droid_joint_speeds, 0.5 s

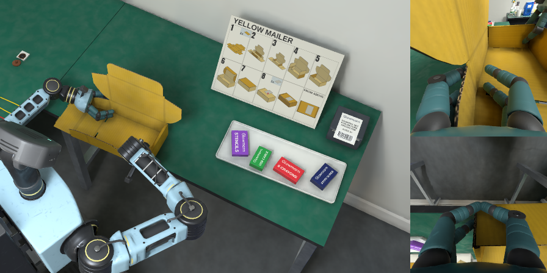R joints 81 19 -98 108 61 -76 -18, 430 25 26, 30 11 -95, -37 93 0, 0, tips 19 -1 127, 19 9 127, -19 23 129, -19 -12 128. L joints -12 33 16 98 105 -65 6, 477 282 34, 57 -78 -27, -82 -57 -9, 19, tips 19 18 129, 19 -18 130, -19 -16 130, -19 17 130. Torso joints 616. Base. Camera -66 -714 1692, 37 35 -86, 74 -67 4

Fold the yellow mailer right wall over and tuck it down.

[0.00, 0.00, 0.00, 0.01, -0.01, 0.00, 0.00, 0.92, 0.000, -0.041, 0.023, 0.000, 0.058, 0.031, 0.000, 0.061, 0.022, 0.000, -0.056, 0.030, -0.19, 0.29, 0.47, -0.05, 0.21, -0.48, 0.09, 0.76, 0.000, 0.014, 0.007, 0.000, -0.028, 0.010, 0.000, -0.028, 0.010, 0.000, 0.027, 0.009, 0.003, 0.000, 0.000, 0.000]
